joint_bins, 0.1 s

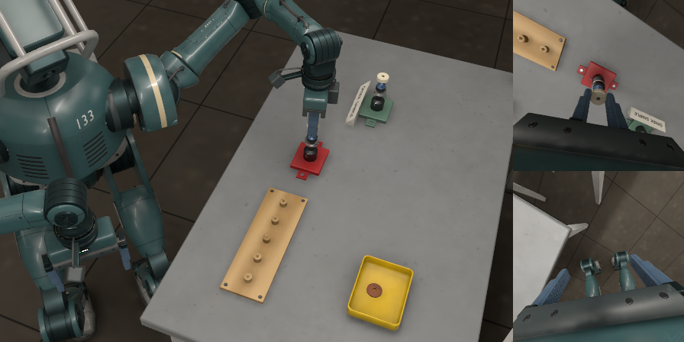R joints 112 15 -87 91 -69 98 -103, 417 -7 90, 0 0 -100, 0 -100 0, 110. L joints 43 123 -29 107 118 -100 -121, 248 516 118, 0 1 -100, -86 51 0, 27. Torso joints 203. Base. Camera 1065 40 1046, -60 25 -76, 38 92 0

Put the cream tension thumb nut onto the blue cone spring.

128 128 128 128 128 128 128 255 134 122 128 127 124 121 92 1 128 128 128 128
